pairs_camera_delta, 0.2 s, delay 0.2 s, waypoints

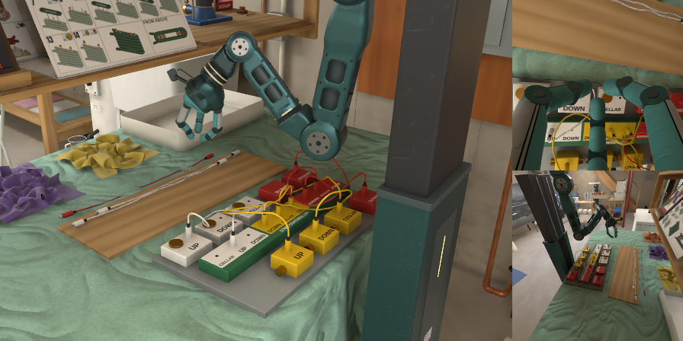R -139 -90 1399, -21 71 68, 86 -20 48, 15, tips 0 -16 152, 14 8 152, -14 8 152. Base. Camera 1549, 2 -91 -42

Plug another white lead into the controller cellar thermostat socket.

position x=-109 y=-22 z=-1 rotation rx=-10.9 ry=-20.3 rz=+6.7 grip=+1 thumb thumb_x=+0 thumb_y=+0 thumb_z=+0 index index_x=+1 index_y=+0 index_z=+0 middle middle_x=-1 middle_y=+0 middle_z=+0 | base forward=-1 left=+0 turn_left=+0.0
